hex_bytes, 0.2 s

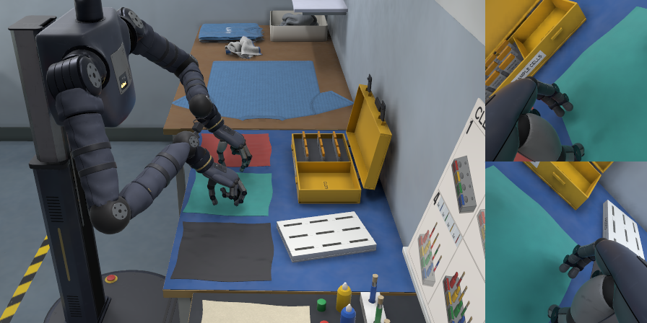R -61 908 1421, 0 100 0, 100 0 5, 46, tips 15 16 124, 24 77 125, 6 77 125, -10 40 66, -21 39 60. L -43 907 1629, -1 100 0, -98 -1 22, 46, tips 15 -16 125, 24 -77 125, 6 -77 126, -10 -40 66, -21 -39 59. Base. Camera 946, -1 48 88, 100 1 0

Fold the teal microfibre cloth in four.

80480389F80080080085B8008008008008008008008008008008008008008008008078038A0800800800852800800800800800800800800800800800800800800800800800800
